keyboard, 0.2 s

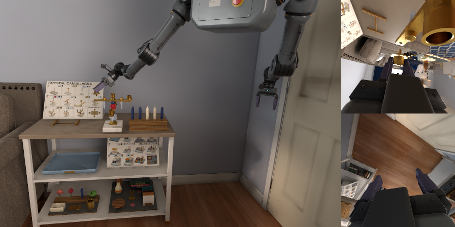R 619 276 1399, 0 100 0, 77 0 -64, 94. L -468 224 1434, -69 65 -32, 42 0 -91, 30. Base. Camera 1225, 1 24 97, 100 -5 0

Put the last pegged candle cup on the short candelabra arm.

L> f1 x13
